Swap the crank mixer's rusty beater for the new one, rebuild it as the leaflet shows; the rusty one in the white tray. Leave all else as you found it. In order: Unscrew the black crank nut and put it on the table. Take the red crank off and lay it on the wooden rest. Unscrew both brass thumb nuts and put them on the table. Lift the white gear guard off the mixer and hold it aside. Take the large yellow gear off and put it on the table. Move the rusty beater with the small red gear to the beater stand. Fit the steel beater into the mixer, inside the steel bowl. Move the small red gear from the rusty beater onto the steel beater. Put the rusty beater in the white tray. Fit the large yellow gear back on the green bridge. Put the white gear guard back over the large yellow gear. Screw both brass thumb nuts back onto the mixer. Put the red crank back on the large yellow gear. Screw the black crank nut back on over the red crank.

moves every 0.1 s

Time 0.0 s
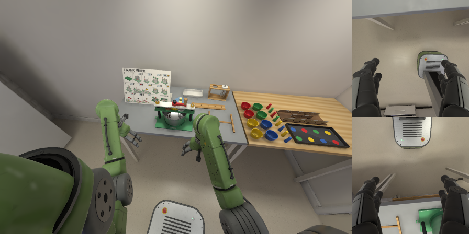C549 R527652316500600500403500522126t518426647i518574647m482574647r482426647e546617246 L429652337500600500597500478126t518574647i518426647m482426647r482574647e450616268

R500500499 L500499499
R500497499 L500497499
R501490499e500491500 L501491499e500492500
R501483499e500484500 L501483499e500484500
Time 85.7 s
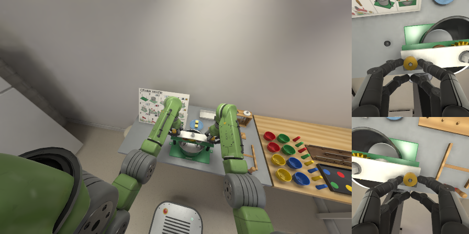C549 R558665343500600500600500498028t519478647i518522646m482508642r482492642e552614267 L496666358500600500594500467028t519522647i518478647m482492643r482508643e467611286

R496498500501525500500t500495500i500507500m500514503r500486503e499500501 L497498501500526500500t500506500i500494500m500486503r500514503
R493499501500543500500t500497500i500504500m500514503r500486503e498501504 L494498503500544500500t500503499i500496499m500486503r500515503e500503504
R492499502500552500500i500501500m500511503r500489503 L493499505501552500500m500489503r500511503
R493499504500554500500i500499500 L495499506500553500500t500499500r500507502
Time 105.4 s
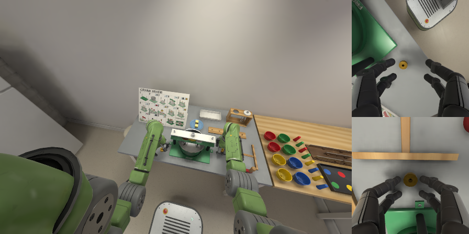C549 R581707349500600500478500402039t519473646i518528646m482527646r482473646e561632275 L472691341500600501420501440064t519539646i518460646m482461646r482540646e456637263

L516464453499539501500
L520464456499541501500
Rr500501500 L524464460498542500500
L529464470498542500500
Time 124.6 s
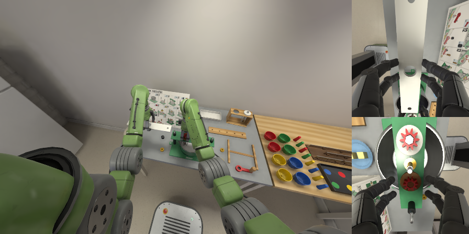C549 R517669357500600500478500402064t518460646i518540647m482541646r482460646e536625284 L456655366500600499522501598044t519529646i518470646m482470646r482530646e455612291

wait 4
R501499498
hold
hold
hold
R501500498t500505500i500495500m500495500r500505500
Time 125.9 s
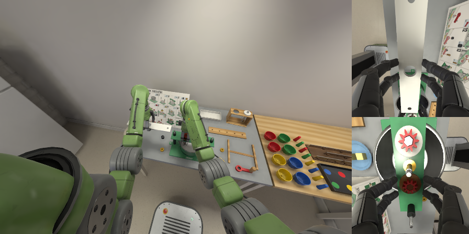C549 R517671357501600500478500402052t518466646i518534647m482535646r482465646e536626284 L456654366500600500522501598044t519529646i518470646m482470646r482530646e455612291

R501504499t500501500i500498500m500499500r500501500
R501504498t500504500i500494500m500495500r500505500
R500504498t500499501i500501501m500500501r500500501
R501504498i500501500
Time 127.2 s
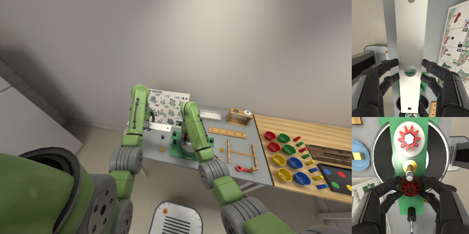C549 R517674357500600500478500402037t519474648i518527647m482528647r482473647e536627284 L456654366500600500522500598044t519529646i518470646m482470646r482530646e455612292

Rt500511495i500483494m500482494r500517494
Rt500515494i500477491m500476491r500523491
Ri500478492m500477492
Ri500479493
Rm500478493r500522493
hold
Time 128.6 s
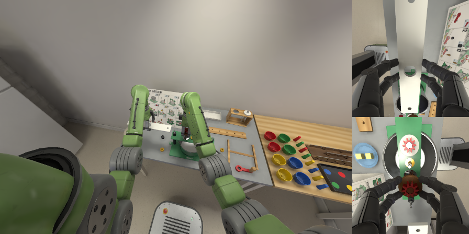C549 R517656357500600500478500402034t519476646i518525646m482526646r482474646e536620285 L456654366500600499522501598044t519529646i518470646m482470646r482530646e455612291

R501446499
R505442500500503500500
R510442501500506500500
R519446502500507500500
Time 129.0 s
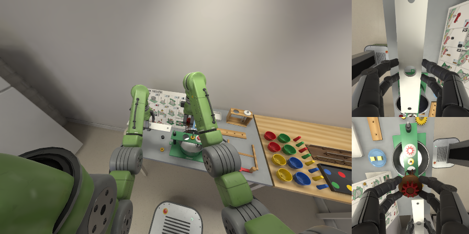C549 R520631358500600501472501404034t519476646i518525646m482526646r482474646e536600287 L456654366500600499522501598044t519529646i518470646m482470646r482530646e455612291

R527451504500507500500
R538459507499508500500
R546467508499508500500
R553476507500509500500e523473505 Le500501502
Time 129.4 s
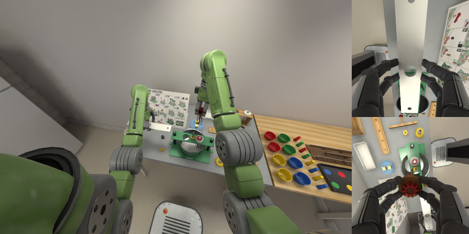C549 R538615361500600500461500408034t519476646i518525646m482526646r482474646e543581289 L456655366500600499522501598044t519529646i518470646m482470646r482530646e455612291

R557484504500509500500e525485505
R558492501500509500500e526496505
R559499498500509499500e526501504
R558504494500508499500e526505501
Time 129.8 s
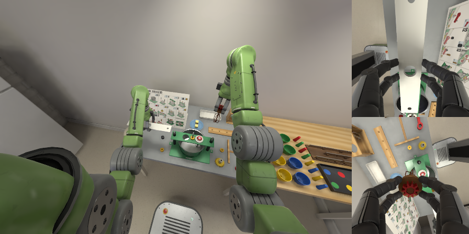C549 R563613362500600499448499414034t519476646i518525646m482526646r482474646e554578290 L456655366500600500522500598044t519529646i518470646m482470646r482530646e454613291

R557508491501507500500e526508497
R556513487501506500500t499513496i501479493m501478493r501523492
R554516483500504499500
R552520480500502499500
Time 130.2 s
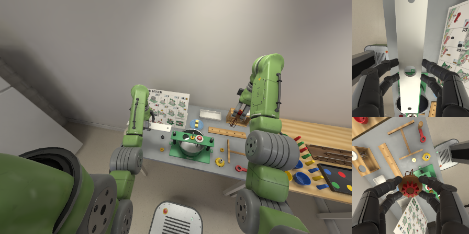C549 R587619356500600500442500419034t519475646i518525646m482526646r482474646e565582287 L456654366500600500522501598044t519529646i518470646m482470646r482530646e454613291

R550523478 Lt499479493i501531488m501531488r501470489
R547526475
R543529475
R537532477e514520487
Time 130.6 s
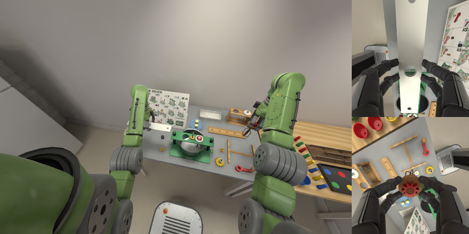C549 R608632346500600500442500419034t519475646i518525646m482526646r482474646e574591281 L456654366500600500522500598044t518529646i518470646m482470646r482530646e454613292

R530532480e511520489 Le500499502
R519527486
R509521492
R502510497
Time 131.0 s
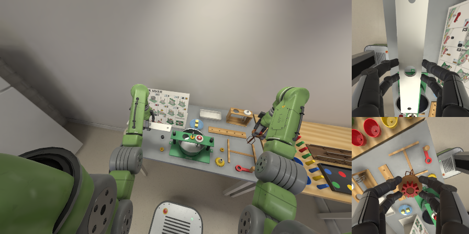C549 R615642341500600500442500419034t519475646i518525646m482526646r482474646e577598277 L456654366500600500522501598044t518529646i518470646m482470646r482530646e454612292

hold
R499499499
hold
hold
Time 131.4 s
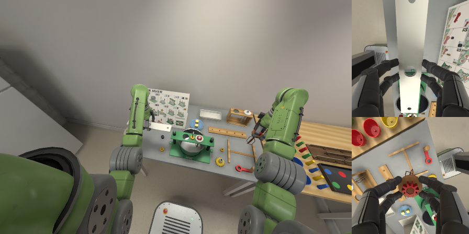C549 R615642342500600500442500419034t519475646i518525646m482526646r482474646e577599277 L456654366500600500522501598044t518529646i518470646m482470646r482530646e454612292

B503495504
B509486512
Ri501480493m501478492r501523492 B516477521
B522469528
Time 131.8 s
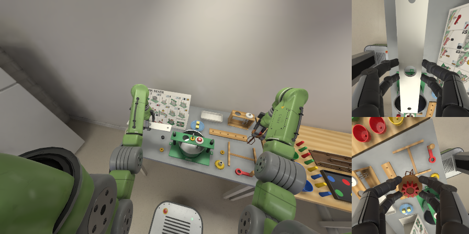C549 R616642342501600500442501419034t519475646i518525646m482526646r482474646e578599277 L457654367500600500522500598044t518529646i518470646m482470646r482530646e456612293

B527461533
B532455539
R501500499i501480493m501478493r501523492 B536450544
Ri501480493m501478493r501523492 B537448546
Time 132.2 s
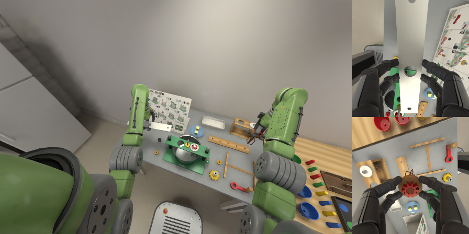C549 R615642342500600500442500419034t519475646i518525646m482526646r482474646e574599275 L456654366500600500522501598044t518529646i518470646m482470646r482530646e452612292

Ri501480493m501478492r501523491 B537448546
Ri501480493m501478492r501523491 B537449546
Ri501480493m501478492r501523491 B536451545
Ri501480493m501478492r501522492 B533455541
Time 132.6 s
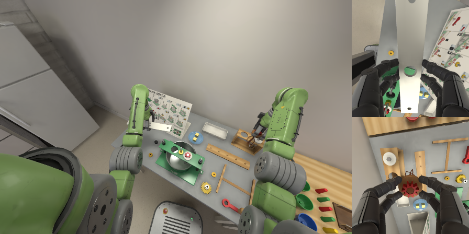C549 R615643342500600500442500419034t519475646i518525646m482526646r482474646e576599277 L456654366500600500522501598044t518529646i518470646m482470646r482530646e454612292

Ri501480493m501478492r501522492 B529460535
Ri501480493m501478492r501522492 B523467529
Ri501480493m501478492r501522492 B517475522
Ri501480493m501478492r501522492 B511484515
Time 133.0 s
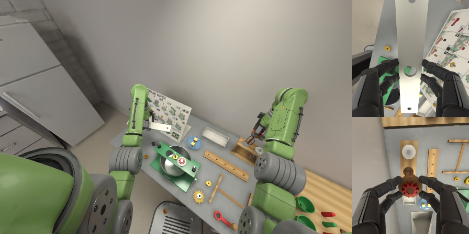C549 R614643341500600500442500419034t519475646i518525646m482526646r482474646e574599275 L455654365499600499522501598044t518530646i518470646m482470646r482530646e451612290

Ri501480493m501478492r501522492 B505493506
Ri501480493m501478492r501522492
Ri501480493m501478492r501522492
Ri501480493m501478492r501522492
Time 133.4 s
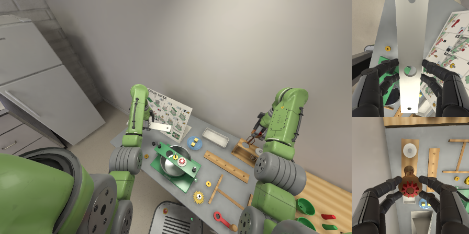C549 R615642341500600500442500419034t519475646i518525646m482526646r482474646e577599277 L456654366500600500522500598044t518530646i518470646m482470646r482530646e455612292

Ri501480493m501478492r501522492
Ri501480493m501478492r501522492
Ri501480493m501478492r501522492
Ri501480493m501478492r501522492
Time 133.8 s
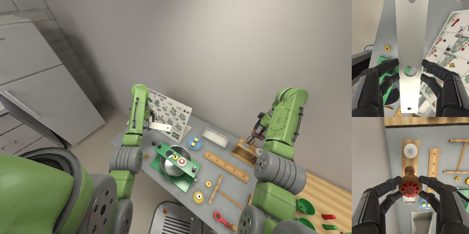C549 R615643342500600500442500419034t519475646i518525646m482526646r482474646e576599277 L456654366500600499522501598044t518530646i518470646m482470646r482530646e454612291

Ri502480493m502478492r501522492
Ri502480493m502478492r502522492
R498499498i502480493m502478492r502522492
R497504499i502480493m502478492r502522492
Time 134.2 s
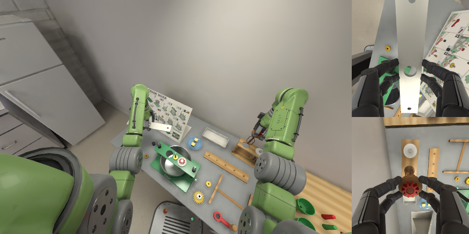C549 R615643342500600500442500419034t519475646i518525646m482526646r482474646e577599277 L456654366500600500522500598044t518530646i518470646m482470646r482530646e455612292

R496509500i502480493m502478492r502522492
R497508500i502480493m502478492r502522492
R498504500i502480493m502478492r502522492
R499502499i502480493m502478492r502522492
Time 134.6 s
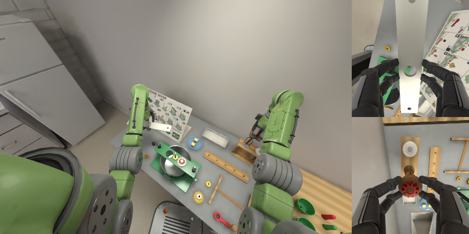C549 R614646342500600500442500419034t519475646i518525646m482526646r482474646e576602277 L456654366500600499522501598044t518530646i518470646m482470646r482530646e454612292

R499500498i502480493m502478492r502523492
Ri502480493m502478492r502523492
Ri502480493m502478492r502522492
Ri502480493m502478492r502522492
Ri502480493m502478492r502522492
R499499499i502480493m502478492r502523492
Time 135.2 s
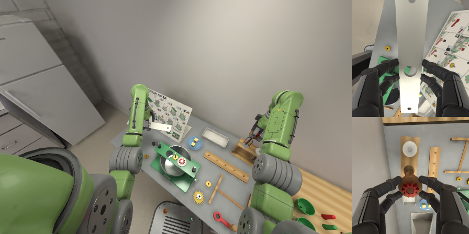C549 R614646342500600500442500419034t519475646i518525646m482526646r482474646e576602277 L456654366500600500522501598044t518530646i518470646m482470646r482530646e454612292

R498499499i502480493m502478492r502523492
Ri502480493m502478492r502522492
Ri502480493m502478492r502522492
Ri502480493m502478492r502523492
Ri502480493m502478492r502523492
Ri502480493m502478492r502523492
Ri502480493m502478492r502523492
Ri502480493m502478492r502523492
Ri502480493m502478492r502523492 Lt501479493i499531489m499531488r499470489
Ri502480493m502478492r502523492
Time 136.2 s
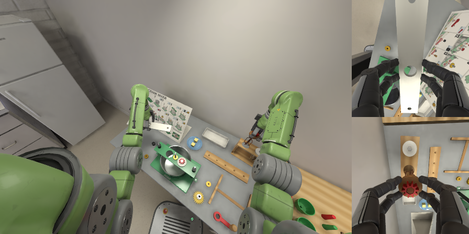C549 R613646342500600500442500419034t519475646i518525646m482526646r482474646e576602277 L456654366500600500522501598044t519529646i518470646m482470646r482530646e454612292

Rt499512496i502480493m502478492r502523492
Ri502480493m502478492r502523492
R500499500i502480494m502478493r502523492
R502499503i502480494m502478493r502523492
R502498504i502480493m502478492r502523492
